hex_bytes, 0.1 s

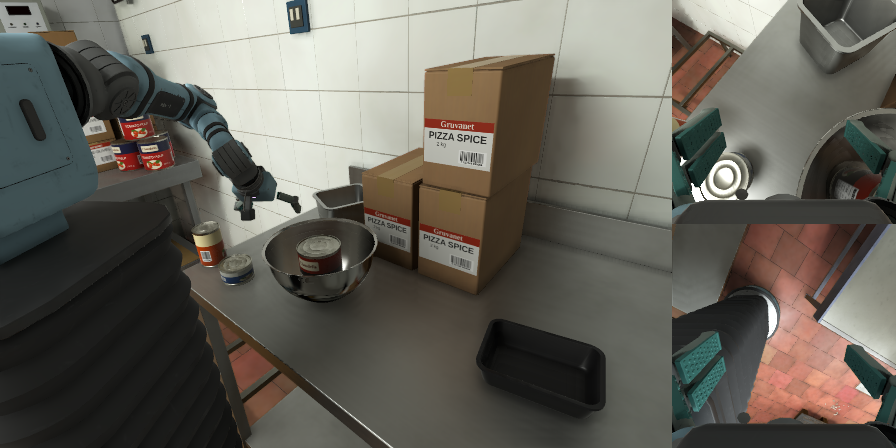R -285 147 68, 0 100 0, -23 0 -97, 120. L -189 361 840, 13 77 62, 98 -1 -20, 120. Camera 521, -4 44 90, 100 9 0

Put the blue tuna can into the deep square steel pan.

8008008008008008000007A070E8458987E676300F
